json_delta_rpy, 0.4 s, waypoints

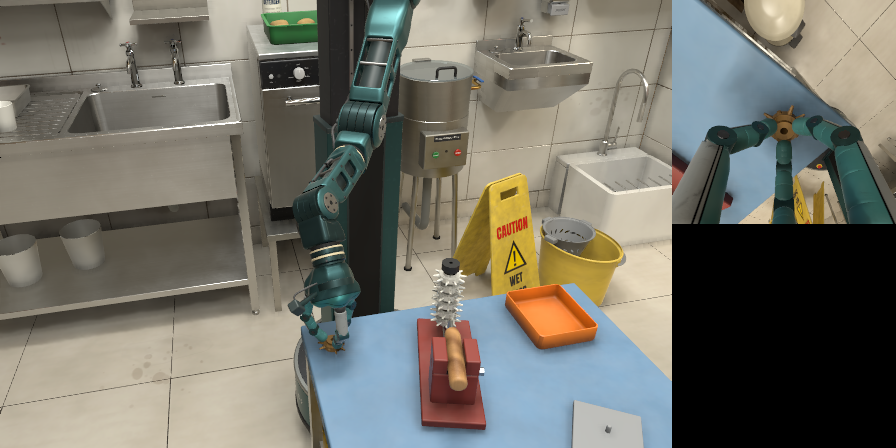R 531 -346 889, 1 0 -100, -100 4 -1, 20, tips 0 -18 153, 17 10 153, -15 9 153. Base. Camera 1275 -638 1591, -80 33 -50, 39 92 -2

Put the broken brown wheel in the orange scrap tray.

{"arm": {"position": {"x": 0.0, "y": -0.8, "z": 26.5}, "grip": 0.04, "thumb": {"thumb_x": 0.0, "thumb_y": 9.9, "thumb_z": -3.9}, "index": {"index_x": -10.9, "index_y": -7.0, "index_z": -5.9}, "middle": {"middle_x": 11.0, "middle_y": -6.0, "middle_z": -5.8}}, "base": {"forward": 0.1, "left": 0.0, "turn_left": 0.0}}
